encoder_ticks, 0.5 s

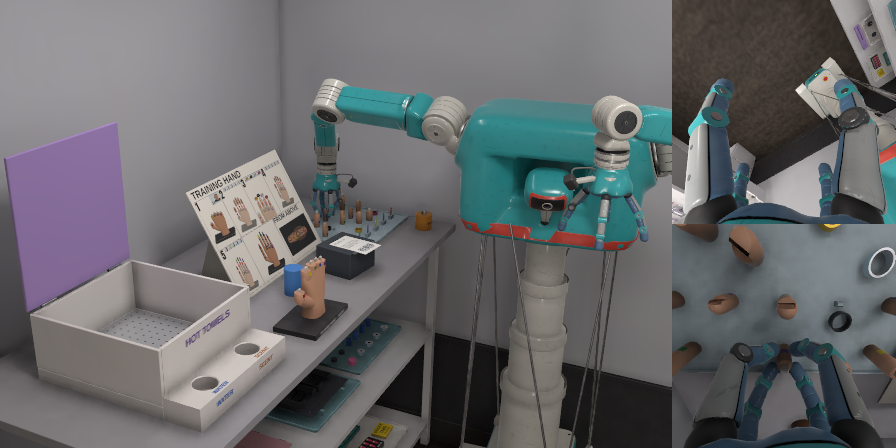R joints 157 119 68 76 71 51 68, -214 -682 34, 2 -1 -100, 65 -76 2, 20, tips 0 -16 123, 17 0 123, 0 17 123, -17 0 123. L joints 102 46 -70 82 -73 101 -30, 488 147 350, 0 0 -100, 0 -100 0, 126, tips 0 73 123, 73 0 123, 0 -73 123, -73 0 123. Torso joints 458. Base. Camera 2021 206 921, -87 -33 -36, -36 93 0
3830,3405,2818,2916,2851,2624,2820,20,0,-16,123,17,0,123,0,17,123,-17,0,123,3212,2575,1250,2985,1214,3202,1708,126,0,73,123,73,0,123,0,-73,123,-73,0,123,458,0,0,2048

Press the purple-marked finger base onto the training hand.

3830,3406,2818,2916,2851,2624,2821,0,0,-8,121,7,0,120,0,7,120,-7,0,120,3212,2574,1250,2985,1214,3202,1708,126,0,73,123,73,0,123,0,-73,123,-73,0,123,458,0,0,2048
